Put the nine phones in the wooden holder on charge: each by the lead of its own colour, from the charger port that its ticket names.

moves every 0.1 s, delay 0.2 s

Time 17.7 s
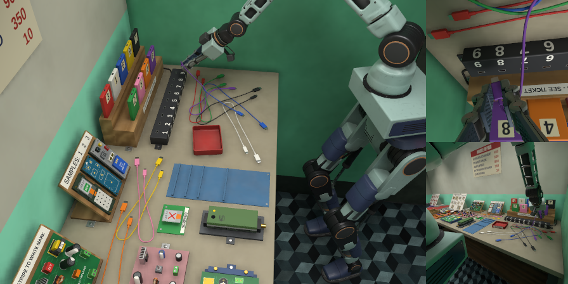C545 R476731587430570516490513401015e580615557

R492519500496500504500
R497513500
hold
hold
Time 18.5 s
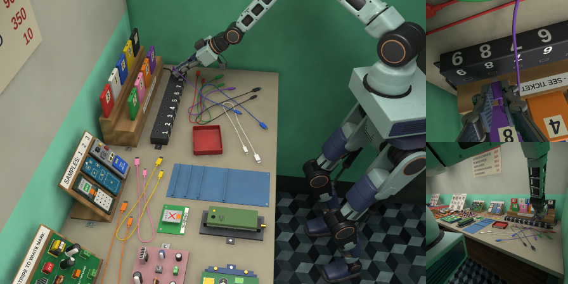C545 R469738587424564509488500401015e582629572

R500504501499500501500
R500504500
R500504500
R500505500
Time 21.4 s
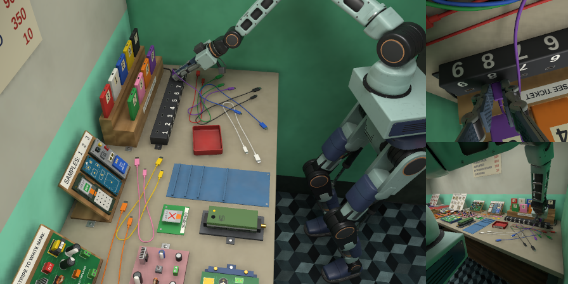C545 R469743588423564508488497401016e582634576

R503498499
R511490499500500499500
R520482499502499496500
R530478499505498490500
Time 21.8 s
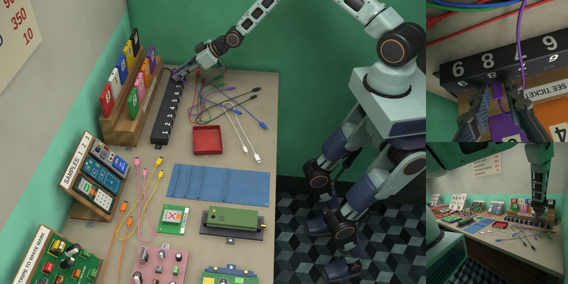C545 R470742587423564508488497401025e582634576

R537482498507497484500
R542491498510495478500
R544499498512494473503
R544504497512493470500
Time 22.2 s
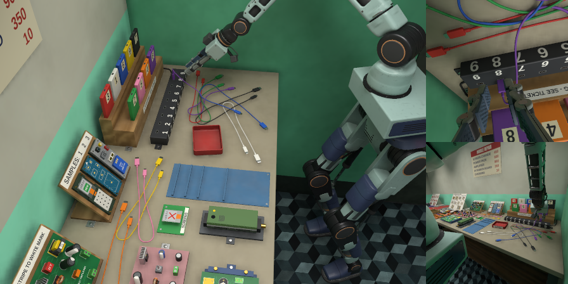C545 R484734587435575511492507401025e586619569

R546506496511492469500
R548508494510491469500
R548508492510490468500
R548506491509490468500
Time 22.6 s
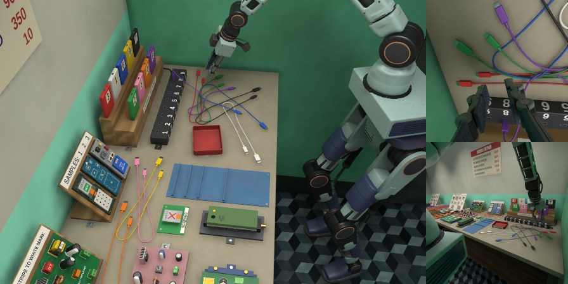C545 R503736585470594519511523403028e583609552

R548504491507491467503
R548502492505492467500
R546502493503492468500
R543503496502493469500
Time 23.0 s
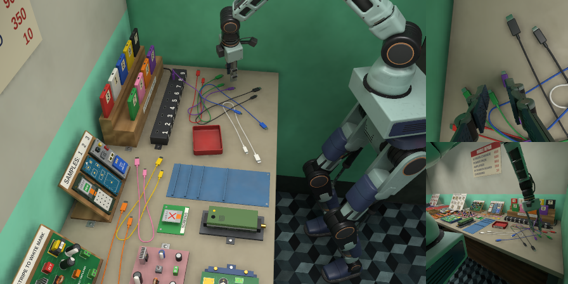C545 R524739581511596527535522409031e577610543

R536506498502495472500
R527512499501497477500
R518517499500498484500
R510520499500499491500
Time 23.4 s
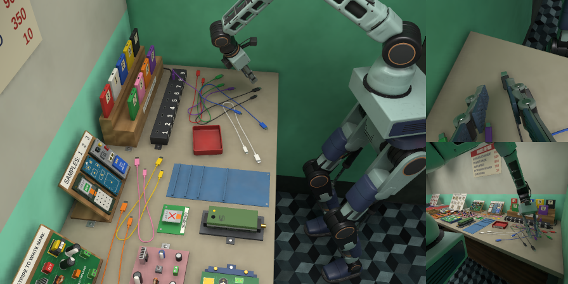C545 R541741579546583532550506413031e569619540

R504518500
R501510500
R500503500500500500500
hold
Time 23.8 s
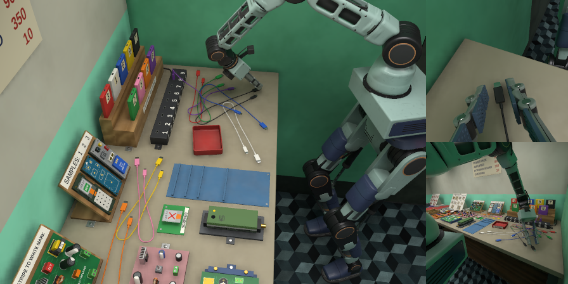C545 R545748579555577533551500414031e563630540

hold
R499501500500500500495
R499503500
R499505501500501500500
R500505501500502501500
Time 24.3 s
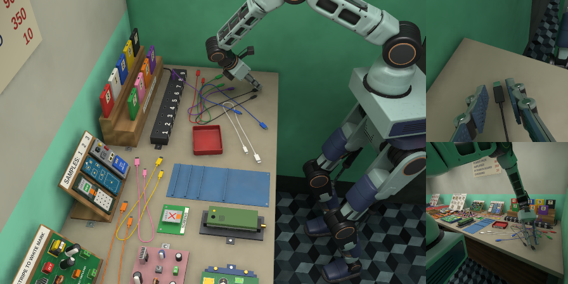C545 R544748579555576533551500414029e563630540

R500506501
R500506500
R500506500
R500505500
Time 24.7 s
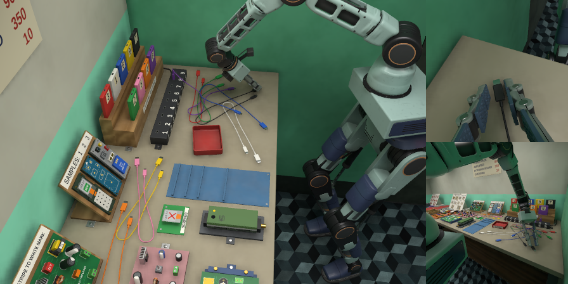C545 R544750579556577532550500413026e562632541

R500505500
R499506500e499505503
R500506500e499505503
R500500500e500499498
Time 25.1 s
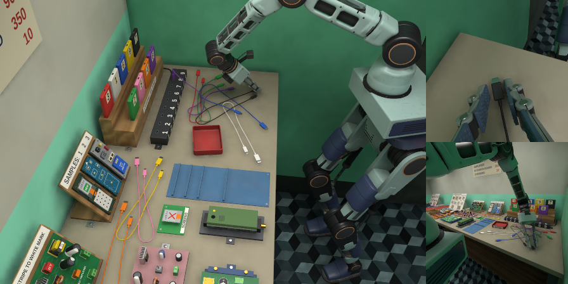C545 R544753579556577532550500413026e562634541

hold
hold
hold
hold
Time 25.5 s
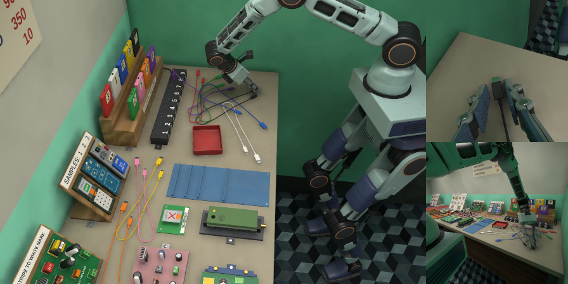C545 R544753579556577532550500413026e562634541

hold
R500501500
R500502500501500499474
hold
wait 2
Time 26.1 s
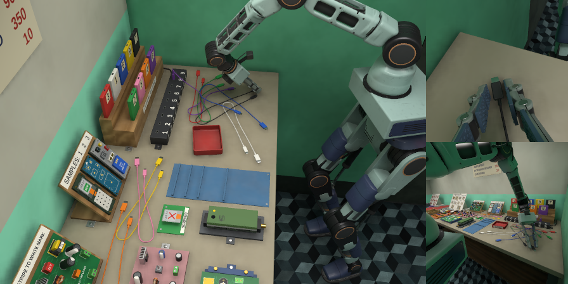C545 R544753579556576532549500413022e561635541

R500502501
hold
R500501501
R500496501
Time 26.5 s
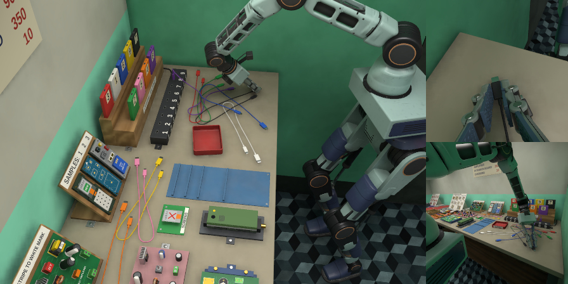C545 R544753579556576532549500413015e561635540

R500490501
R500482500
R500479500
R500486500
R500495500
